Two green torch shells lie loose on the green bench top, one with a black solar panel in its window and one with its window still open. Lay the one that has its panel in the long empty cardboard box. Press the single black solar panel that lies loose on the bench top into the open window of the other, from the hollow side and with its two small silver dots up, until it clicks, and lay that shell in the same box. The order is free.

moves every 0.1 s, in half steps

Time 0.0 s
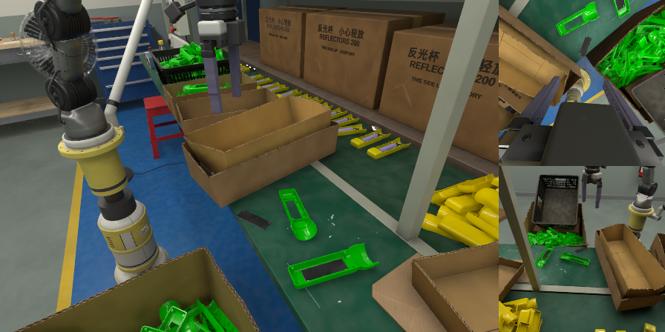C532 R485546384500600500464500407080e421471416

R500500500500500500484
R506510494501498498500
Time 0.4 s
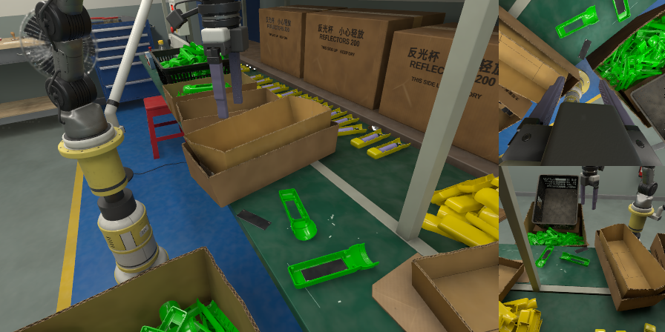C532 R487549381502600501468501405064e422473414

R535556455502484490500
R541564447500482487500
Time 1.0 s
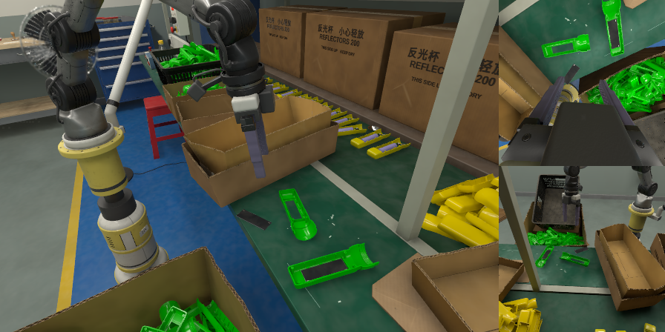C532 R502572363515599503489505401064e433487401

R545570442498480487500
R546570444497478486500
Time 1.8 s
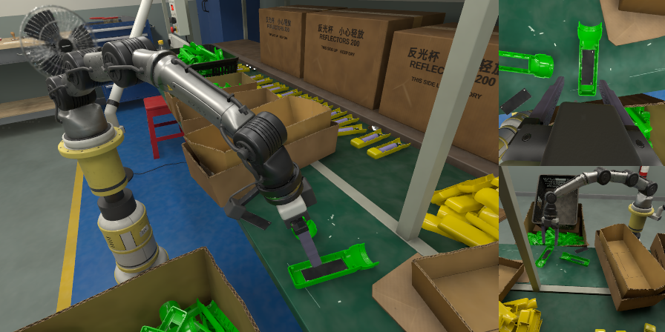C532 R520602339533594507520500402064e445523381

R523534472496490492500
R514518484498496495500
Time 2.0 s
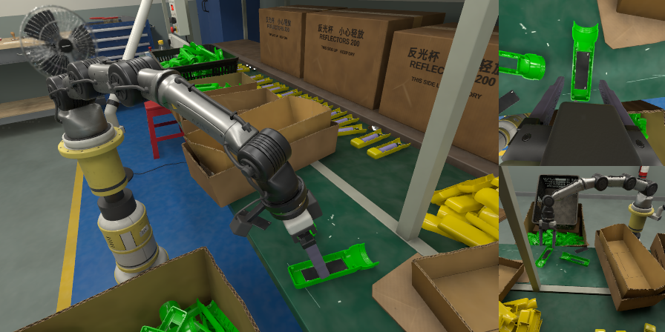C532 R523605337535594507523499403064e446531379

hold
R501502498
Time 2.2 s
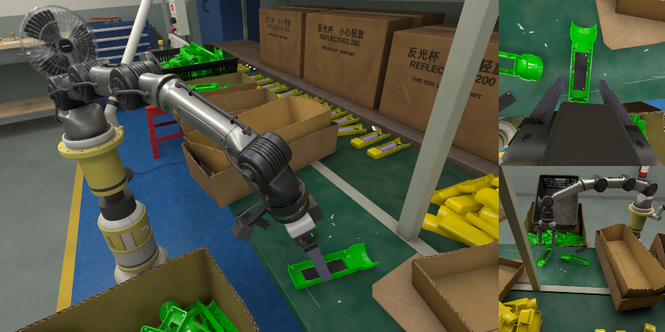C532 R523605336535593507523498403064e446533378

hold
hold
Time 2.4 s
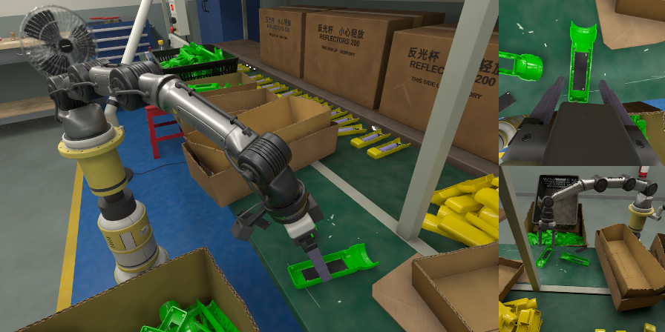C532 R523606336536593507523498403064e446533378

R497508501501498503500
R492522504501498504500
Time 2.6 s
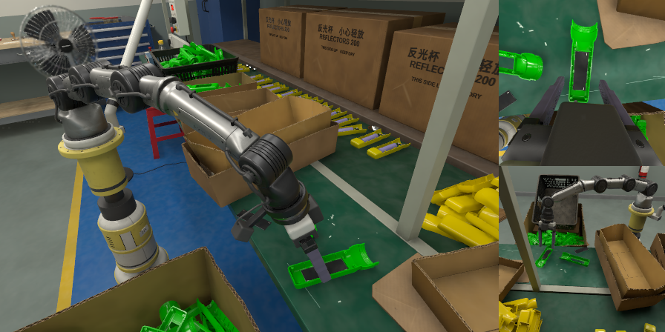C532 R522607336534594507524499403064e446534378

R490532505501500504500
R494536504501500503500
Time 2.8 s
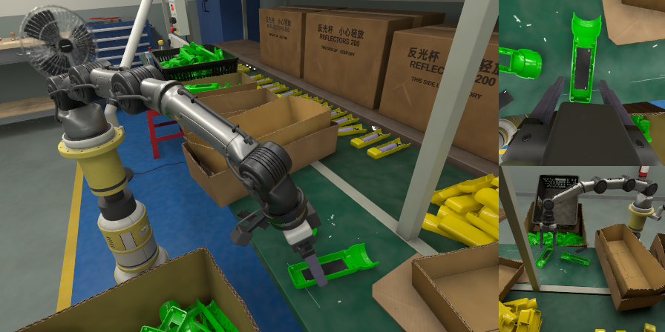C532 R521610337533594508523500403064e447535378

R497534503
R500526500
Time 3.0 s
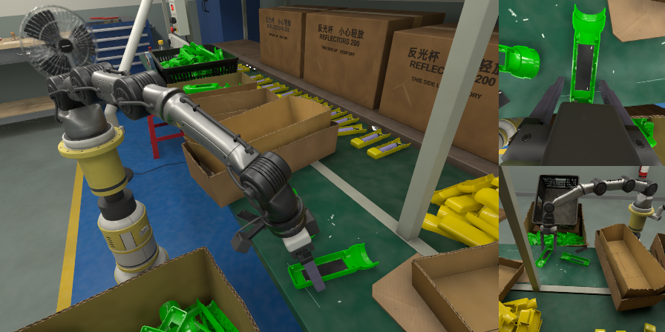C532 R521614337533594508524500403064e447537378

R501514498
hold
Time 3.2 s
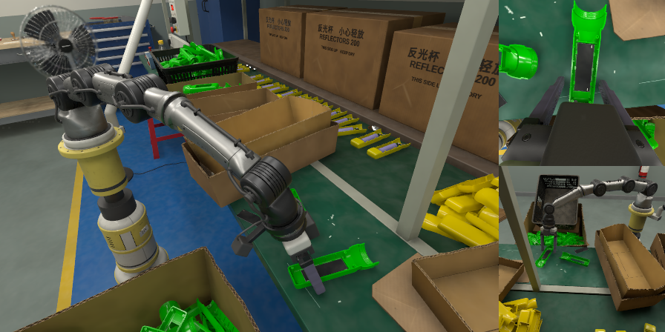C532 R521615337533594508524500403064e447538378

hold
R500500500500500500473
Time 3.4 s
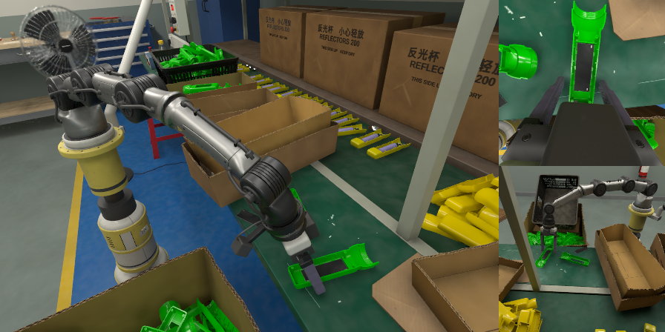C532 R521615337533594508524500403064e447538378

hold
hold
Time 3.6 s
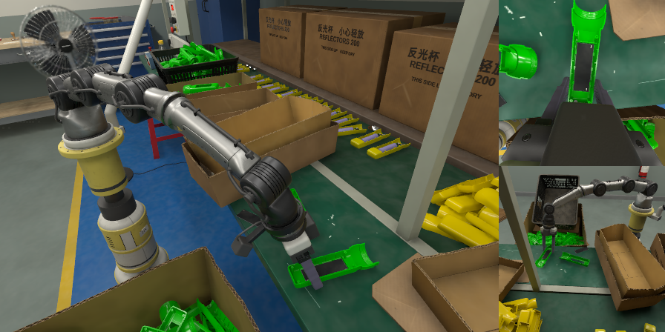C532 R521615337533594508524500403043e447539378

hold
R500494500
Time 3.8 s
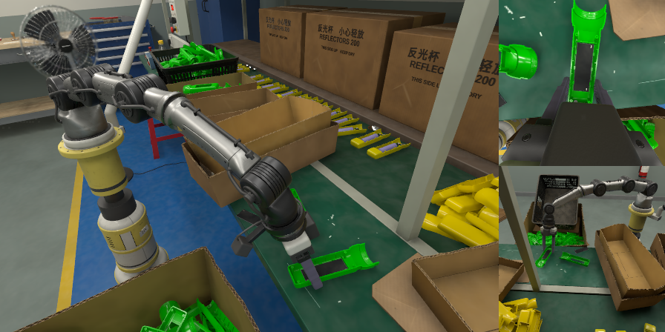C532 R521615337533594508524500403043e447538378

R500476500
R500456500500500500490
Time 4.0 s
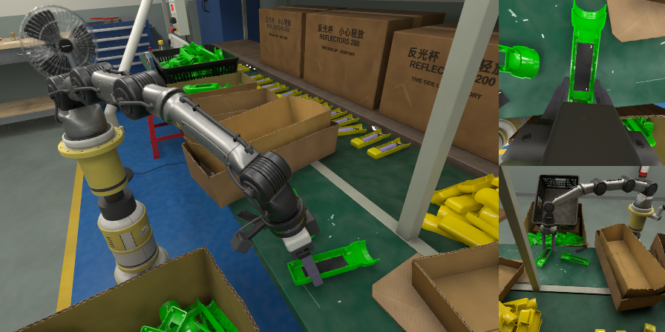C532 R521612337533594508524500403043e447537378

R500454500
R500462500
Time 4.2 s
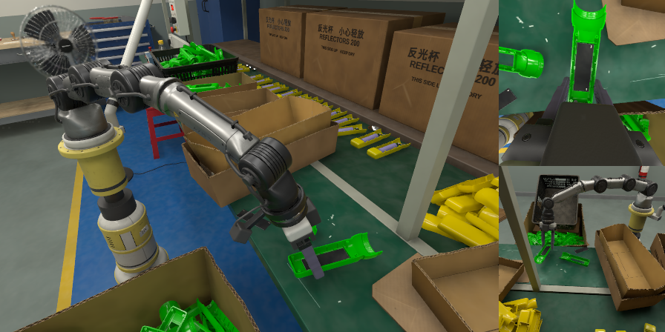C532 R521607337533594508524500403043e446534378

R499480502
hold
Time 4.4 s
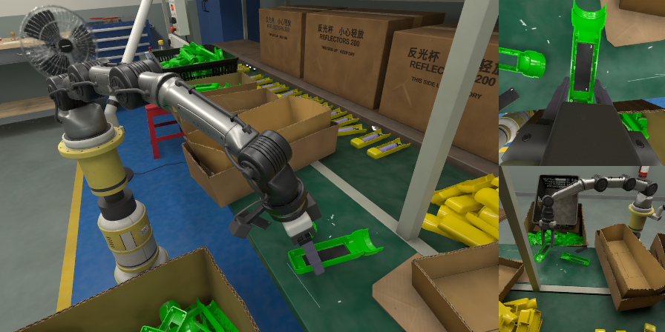C532 R521605337533594508524500403043e446532378

hold
hold
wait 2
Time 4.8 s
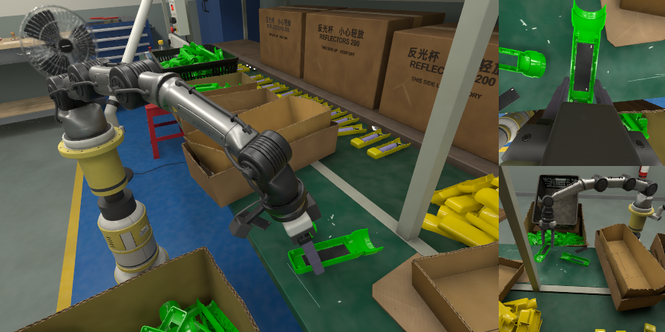C532 R521605337533594508524500403043e446532379

R500486517500498500500
R498472540500494500500
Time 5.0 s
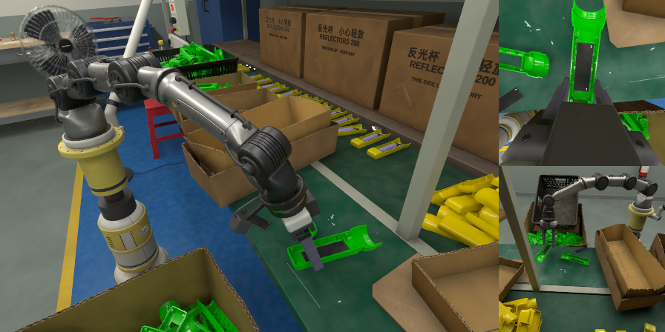C532 R521603340533594508525500403043e446530379

R497456561500492500500
R495448577499490502500
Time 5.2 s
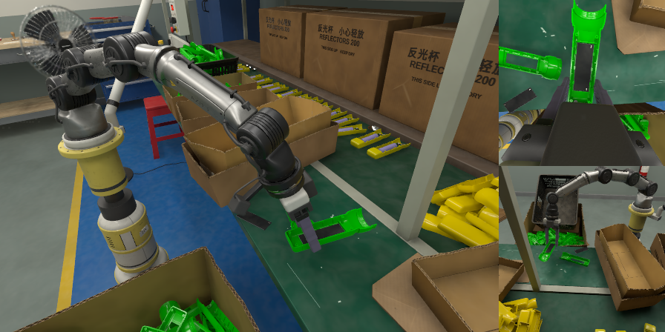C532 R521598347532594509528500404043e446521383

R495440585499490502500
R494438587500490500500
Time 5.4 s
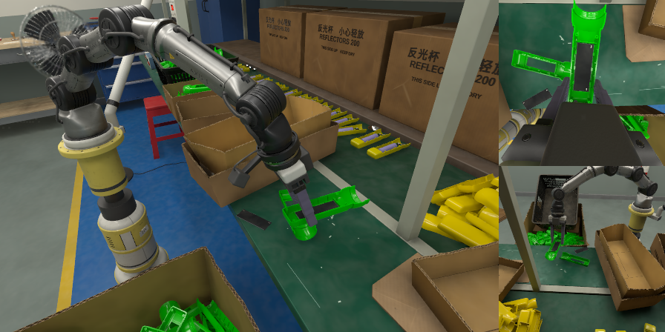C532 R520593354532594510531499405043e444511389

R495438590502490501500
R495440590501488503500
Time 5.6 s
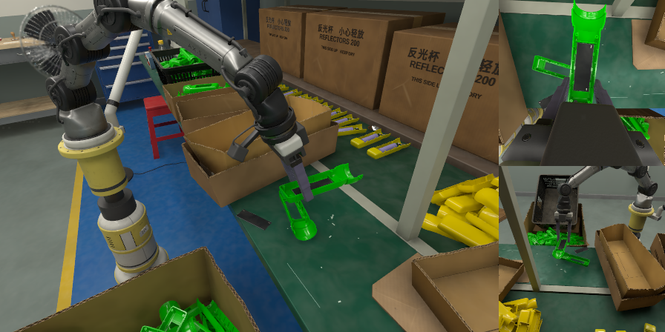C532 R520585367531594511535500406043e443503395

R494442592501488503500
R494444593502488501500
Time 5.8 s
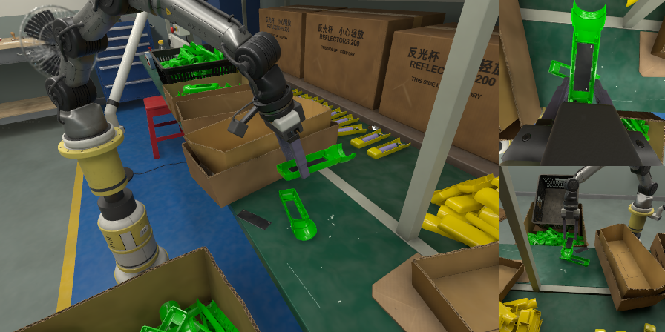C532 R519579377530595513539500408043e441496401

R495450596500490500500
R494456598500490500500
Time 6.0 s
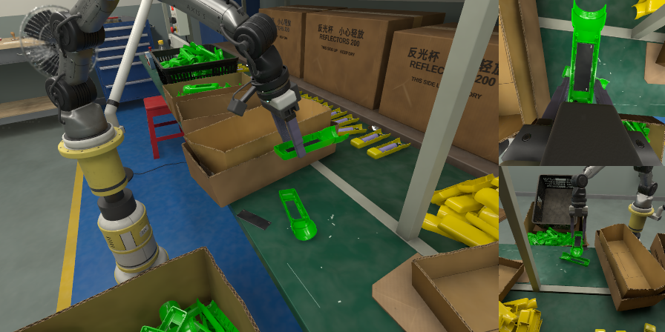C532 R519573388530595513543499410043e439490407

R494462600502488501500
R495468602502488501500
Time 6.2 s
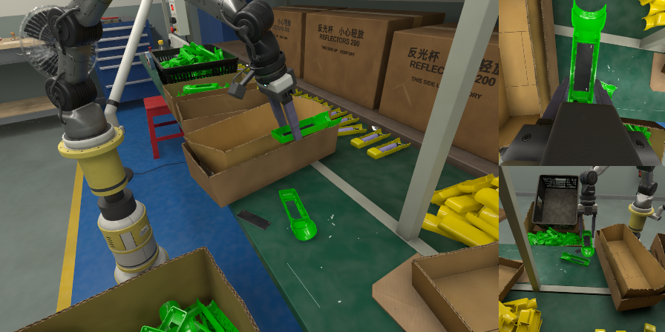C532 R518569399529595515547500412043e437486413

R496476605500488500500
R495484607500488500500
